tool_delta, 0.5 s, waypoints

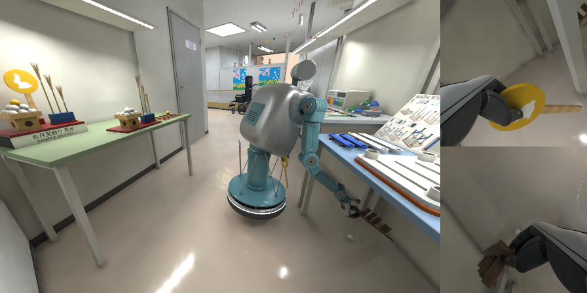R 869 778 787, 94 33 1, -33 94 -7, 7, tips 16 37 124, 21 60 125, 4 60 125. L 604 690 1365, 5 100 -3, -100 5 -8, 3, tips 15 -37 124, 21 -55 125, 4 -55 125. Base. Camera 1036, -1 37 93, 100 1 0

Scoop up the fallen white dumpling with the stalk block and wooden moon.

R505494512500500500493t502530484i499486495m500488495 L500500500500500500497t502478491i499516494m501507497 B500500500
